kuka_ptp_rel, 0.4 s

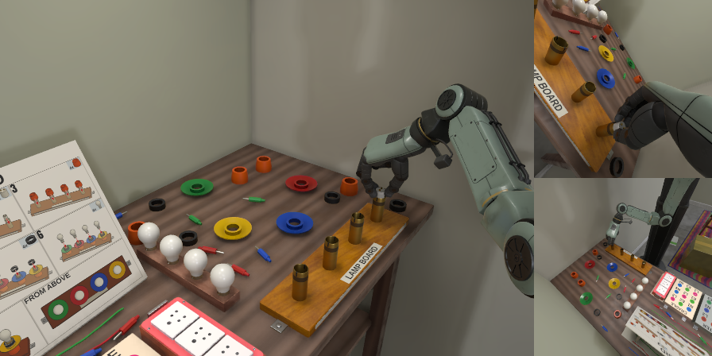R joints 69 0 110 28 -82 -67, 334 -395 953, -1 -26 -97, 100 -6 0, 13, tips 19 39 149, 31 70 150, 8 72 150, -13 52 67. Torso joints 787. Base. Camera 304 496 1447, 28 -83 -48, -94 -33 1

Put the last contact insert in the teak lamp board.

PTP_REL {A1 -0.01, A2 -0.08, A3 -0.27, A4 0.02, A5 0.31, A6 -0.16}
GRIP(0.1)
